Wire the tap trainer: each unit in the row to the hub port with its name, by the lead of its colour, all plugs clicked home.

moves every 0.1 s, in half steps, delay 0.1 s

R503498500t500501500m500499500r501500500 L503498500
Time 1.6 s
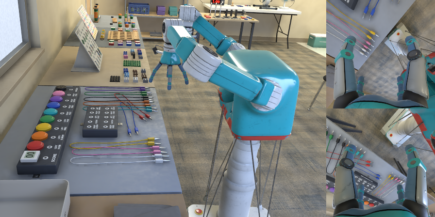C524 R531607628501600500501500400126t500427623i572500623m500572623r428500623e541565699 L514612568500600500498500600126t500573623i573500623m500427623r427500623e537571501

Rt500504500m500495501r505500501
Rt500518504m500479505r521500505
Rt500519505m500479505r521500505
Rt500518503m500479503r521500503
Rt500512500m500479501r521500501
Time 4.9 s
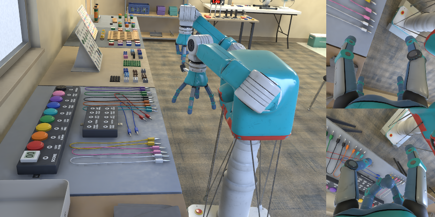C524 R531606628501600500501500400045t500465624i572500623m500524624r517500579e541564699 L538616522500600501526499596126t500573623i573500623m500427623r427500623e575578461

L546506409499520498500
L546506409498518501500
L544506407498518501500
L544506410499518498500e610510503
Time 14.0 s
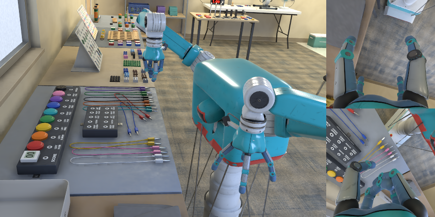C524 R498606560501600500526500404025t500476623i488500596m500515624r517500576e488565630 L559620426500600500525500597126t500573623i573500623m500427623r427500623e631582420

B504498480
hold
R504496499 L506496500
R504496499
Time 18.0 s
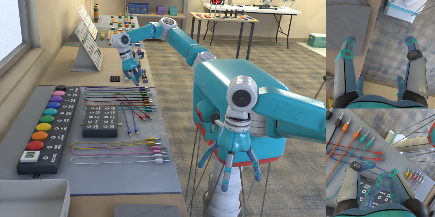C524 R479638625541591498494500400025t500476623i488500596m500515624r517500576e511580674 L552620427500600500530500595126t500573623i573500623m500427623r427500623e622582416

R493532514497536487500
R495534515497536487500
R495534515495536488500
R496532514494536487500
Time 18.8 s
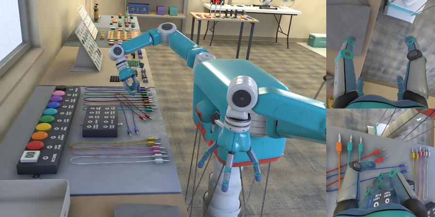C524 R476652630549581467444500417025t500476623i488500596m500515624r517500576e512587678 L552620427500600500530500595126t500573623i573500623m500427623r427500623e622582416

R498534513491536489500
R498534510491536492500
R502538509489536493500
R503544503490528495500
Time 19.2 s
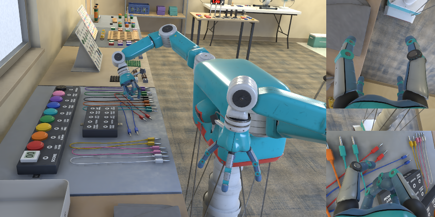C524 R475660632543574449424500435025t500476623i488500596m500515624r517500576e514589680 L552620427500600500530500595126t500573623i573500623m500427623r427500623e622582416

R504548499493520495500
R503536497496512498500
R502516499
R502502499500500500500
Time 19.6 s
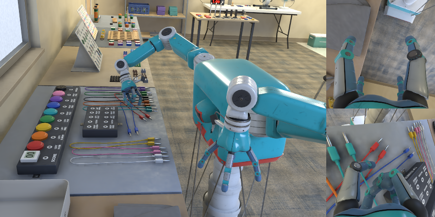C524 R476669632538571440416500446025t500476623i488500596m500515624r517500576e515593682 L552620427500600500530500595126t500573623i573500623m500427623r427500623e622582416

hold
hold
R516508479
R532518454
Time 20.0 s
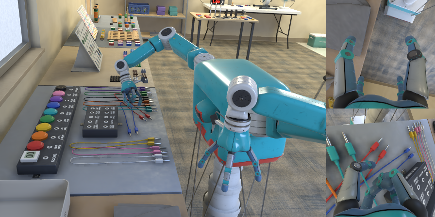C524 R476669631538571440416500446025t500476623i488500596m500515624r517500576e515593681 L552620427500600500530500595126t500573623i573500623m500427623r427500623e622582416

R539520444500502500500
R535520449
R521520469
R507520489e485504492
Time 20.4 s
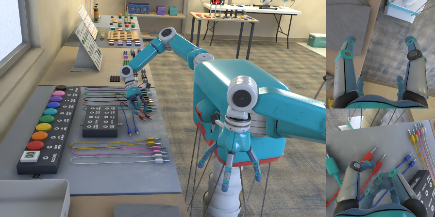C524 R484674620538571440415500447025t500476623i488500596m500515624r517500576e515593682 L552620427500600500530500595126t500573623i573500623m500427623r427500623e622582416

R495514494
R488506492
R490506495
R496508498
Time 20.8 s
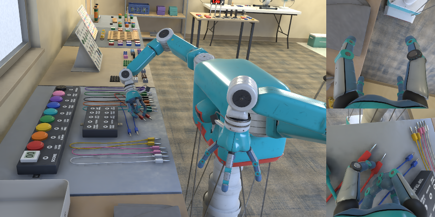C524 R483677619538571440415500447025t500476623i488500596m500515624r517500576e512594680 L552620427500600500530500595126t500573623i573500623m500427623r427500623e622582416

R500506500
hold
Rt500502498
Rt500501499m500501499
hold
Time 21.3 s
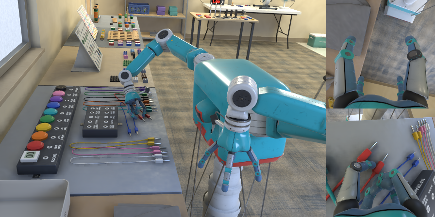C524 R482679619537571440415500447024t500477622i488500596m500515623r517500576e511595680 L552620427500600500530500595126t500573623i573500623m500427623r427500623e622582416

Rt500499501
Rt500507501m500490499
Rt500513502m500485493
Rt500514501m500484492
Rt500514500m500485490
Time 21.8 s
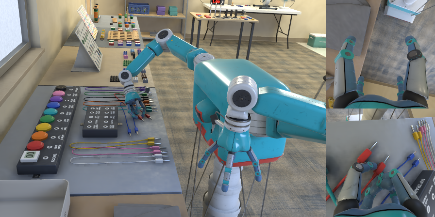C524 R482679619538571440415500447012t500483623i488500596m500509622r517500576e511595680 L552620427500600500530500595126t500573623i573500623m500427623r427500623e622582416

Rt500519495m500484488
Rt500526487
Rt500529483
Rt500529483m500482488
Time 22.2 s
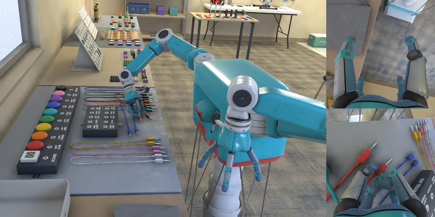C524 R482678619538571440415500447008t500487627i488500596m500508621r517500576e511595680 L552620427500600500530500595126t500573623i573500623m500427623r427500623e622582416

hold
Rt500524485
Rt500521487
Rt500517489
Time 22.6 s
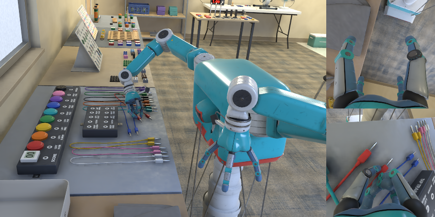C524 R482678619538571440415500447007t500492626i488500596m500513622r517500576e511595680 L552620427500600500530500595126t500573623i573500623m500427623r427500623e622582416

Rt500513491
R500496500
R497466500501500502500
R493434501505498503500
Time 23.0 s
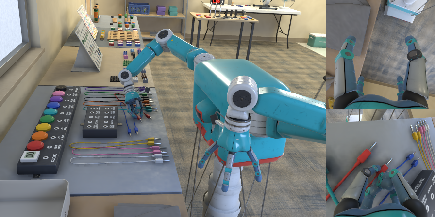C524 R482678619538571440415500447008t500490626i488500596m500511622r517500576e511595680 L552620427500600500530500595126t500573623i573500623m500427623r427500623e622582416

R484424500515490508500t500508495
R475432498523484515500t500508495
R468446496528482518500
R468458496528480518500
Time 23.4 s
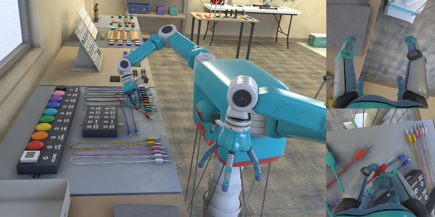C524 R479665619536578450419500442008t500486627i488500596m500507620r517500576e514589680 L552620427500600500530500595126t500573623i573500623m500427623r427500623e622582416

R466466497527480519500t500512494m500485490
R463472497528482521500t500513494e475476474
R462474498528482521500
R461474497527480522500
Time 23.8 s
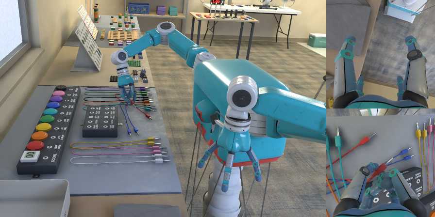C524 R471658618529591472428502431008t500485627i488500596m500506620r517500576e510585675 L552620427500600500530500595126t500573623i573500623m500427623r427500623e622582416

R462476498527480522500
R462476498525482523500
R462476498525482523500
R462476498525482523500
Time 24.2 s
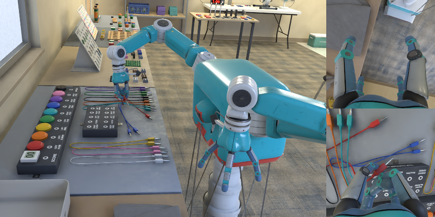C524 R462653618516599493438504422008t500485627i488500596m500506620r517500576e505581670 L552620427500600500530500595126t500573623i573500623m500427623r427500623e622582416

R462476498524482525500
R463478497524482525500
R465478499524482525500
R463478500523482527500e490482479
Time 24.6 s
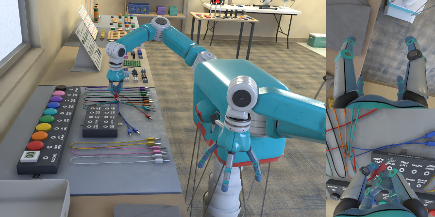C524 R453649618497599512448508415008t500485627i488500596m500506620r517500576e501578665 L552620427500600500530500595126t500573623i573500623m500427623r427500623e622582416

R462476498522482529500e492482481
R462476498522482529500e493486482
R463478500520484527500
R463478500520484527500
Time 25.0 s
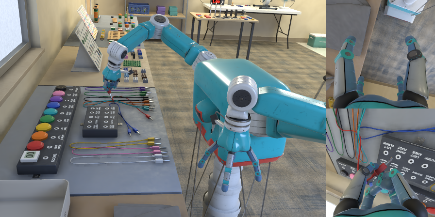C524 R444644618474593525458513410008t500485627i488500596m500506620r517500576e500574661 L552620427500600500530500595126t500573623i573500623m500427623r427500623e622582416

R462478501520484530500
R462482501519482531500
R456492501519482531500
R452510502516484528500
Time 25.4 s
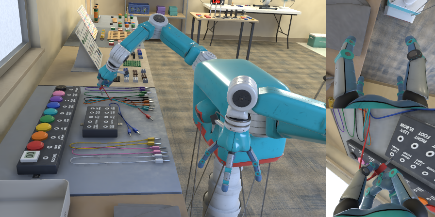C524 R435640618451581533466517407008t500485627i488500596m500506620r517500576e498574659 L552620427500600500530500596126t500573623i573500623m500427623r427500623e622582416

R463542503511490522500
R480566501506494513500
R498556501
R511530501e493508495
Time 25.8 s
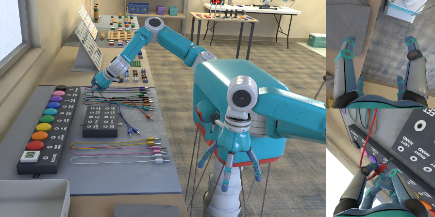C524 R427648618436569534471520406008t500485627i488500596m500506620r517500576e494579656 L552620427500600500530500595126t500573623i573500623m500427623r427500623e622582416

R514510501
R508504501
R504502502
hold
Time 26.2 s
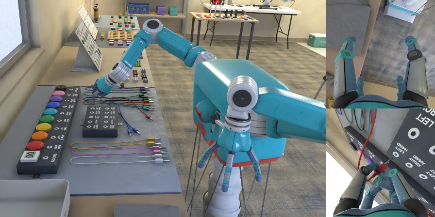C524 R429653618436569534471520406008t500485627i488500596m500506620r517500576e493580656 L552620427500600500530500596126t500573623i573500623m500427623r427500623e622582416

hold
hold
hold
R499514496507500505500
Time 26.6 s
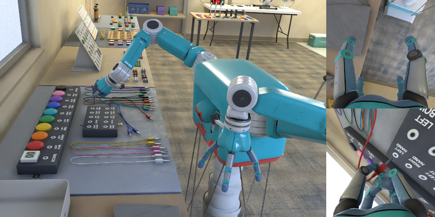C524 R429653619436569534471520406008t500485627i488500596m500506620r517500576e493580656 L552620427500600500530500596126t500573623i573500623m500427623r427500623e622582416

R499528493512500508500
R496526493510500505500
R492514496
R493510501
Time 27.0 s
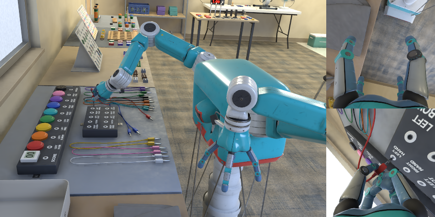C524 R428657617434565538471524408008t500485627i488500596m500506620r517500576e490583652 L552620427500600500530500595126t500573623i573500623m500427623r427500623e622582416

R494508500
R497508500
R503510500
R503508500
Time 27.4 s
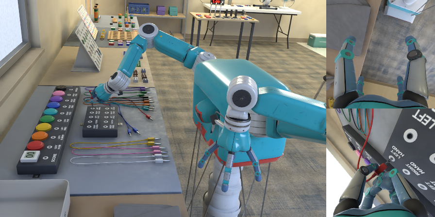C524 R427660617434564538470524408008t500485627i488500596m500506620r517500576e489585651 L552620427500600500530500595126t500573623i573500623m500427623r427500623e622582416

R503506500
hold
hold
hold
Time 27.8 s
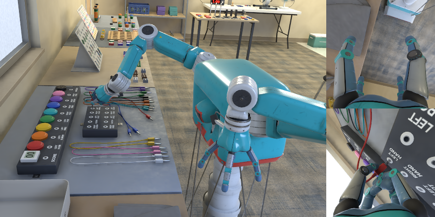C524 R427661617434564538470524408008t500485627i488500596m500506620r517500576e489586651 L552620427500600500530500596126t500573623i573500623m500427623r427500623e622582416

hold
R504504502
R505508503
R500512503
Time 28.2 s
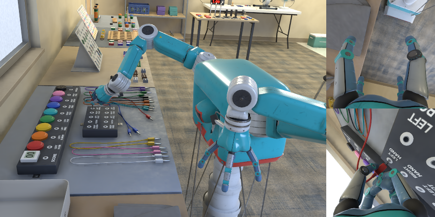C524 R427662617434564538470524408008t500485627i488500596m500506620r517500576e489586651 L552620427500600500530500596126t500573623i573500623m500427623r427500623e622582416

R494514502500500500500
R496516501
R503516500
R504520502
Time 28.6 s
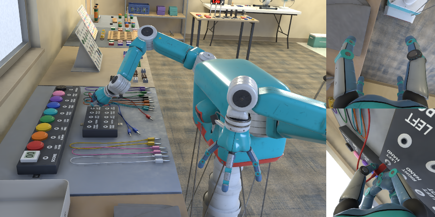C524 R427664617433564538470524408008t500485627i488500596m500506619r517500576e488587650 L552620427500600500530500595126t500573623i573500623m500427623r427500623e622582416

R503520503
R503516503
hold
hold
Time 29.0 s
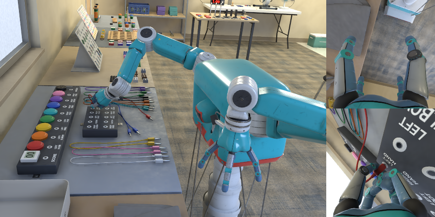C524 R427666617433564538470524408008t500484627i488500596m500506619r517500576e487589650 L552620427500600500530500595126t500573623i573500623m500427623r427500623e622582416

hold
R501512502
R501516502
R503518503
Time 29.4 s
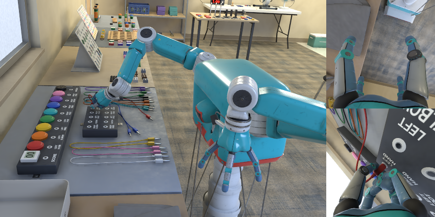C524 R427667617433564538470524408008t500484627i488500596m500506619r517500576e487589650 L552620427500600500530500596126t500573623i573500623m500427623r427500623e622582416

R503520503
R501518504
hold
R502502506
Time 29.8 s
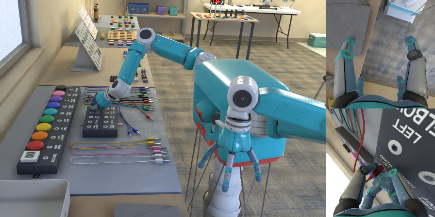C524 R427668617433563538470524408007t500484627i488500596m500504618r517500576e487590649 L552620427500600500530500596126t500573623i573500623m500427623r427500623e622582416

R502494506
R501492504
hold
Rm500485490
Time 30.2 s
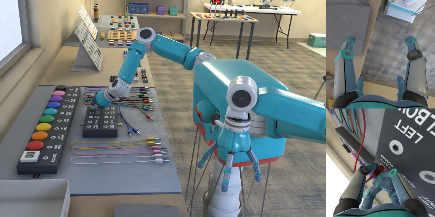C524 R427668617433564538471524407008t500484627i488500596m500505619r517500576e487590650 L552620427500600500530500596126t500573623i573500623m500427623r427500623e622582416

hold
Rt500500498m500502500
Rt500487498m500509500
Rt500486498
Rt500485498m500509499
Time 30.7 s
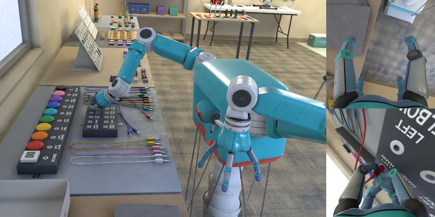C524 R427668617433564538470524408013t500481626i488500596m500508619r517500576e487589650 L552620427500600500530500596126t500573623i573500623m500427623r427500623e622582416

Rt500492498m500508503
Rt500502498m500503504
Rt500507499m500499503
Rm500498502
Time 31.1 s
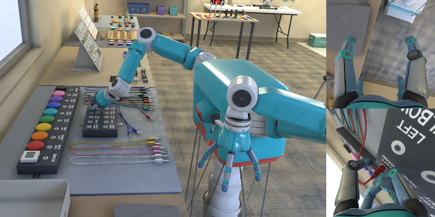C524 R427667618433564538470524408035t500469623i488500596m500517621r517500576e487589650 L552620427500600500530500595126t500573623i573500623m500427623r427500623e622582416

Rt500504499m500498501
Rt500503499
hold
hold
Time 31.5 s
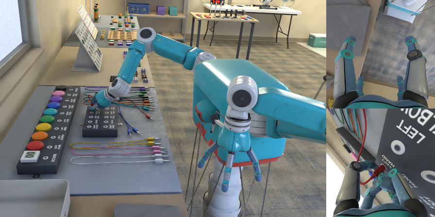C524 R427667617433564538470524408026t500476622i488500596m500515623r517500576e487589650 L552620427500600500530500596126t500573623i573500623m500427623r427500623e622582416

hold
R500490500487500503500e509494513
R498484501474500506500t500499500e520488530
R497480503468500509500
R497480503470500507500
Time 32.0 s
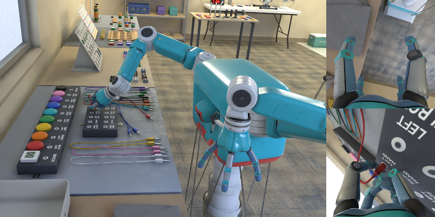C524 R427666617432566532470515406025t500477622i488500596m500515623r517500576e489588653 L552620427500600500530500596126t500573623i573500623m500427623r427500623e622582416

R498480504480500504500
R502482506
R504488505
hold
